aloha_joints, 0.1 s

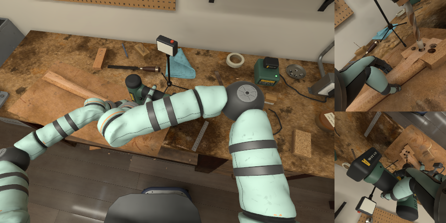R joints 99 24 -78 110 102 -141 4, 465 -6 286, 91 -40 1, 10 18 -98, 52, tips 13 24 106, 25 72 107, 2 105 102. L joints 49 50 -58 94 71 -53 46, 517 146 19, -8 -16 -98, -90 43 0, 38, tips 12 -14 104, 18 -64 105, 3 -65 105. Torso joints 337. Base. Camera 153 -71 750, 45 4 -89, 1 -100 -4
[0.849, 0.874, -1.012, 1.643, 1.232, -0.932, 0.797, 0.47, 0.012, -0.014, 0.104, 0.018, -0.064, 0.105, 0.003, -0.065, 0.105, 1.725, 0.413, -1.369, 1.911, 1.783, -2.466, 0.074, 0.65, 0.013, 0.024, 0.106, 0.025, 0.072, 0.107, 0.002, 0.105, 0.102, 0.337, 0.000, 0.000, 0.000]

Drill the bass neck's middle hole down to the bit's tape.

[0.845, 0.875, -1.012, 1.645, 1.228, -0.927, 0.794, 0.29, 0.014, -0.048, 0.093, 0.016, -0.042, 0.099, 0.004, -0.050, 0.101, 1.718, 0.401, -1.347, 1.874, 1.791, -2.457, 0.028, 0.47, 0.021, 0.065, 0.085, 0.018, 0.038, 0.101, -0.001, 0.105, 0.102, 0.337, 0.000, 0.000, 0.000]
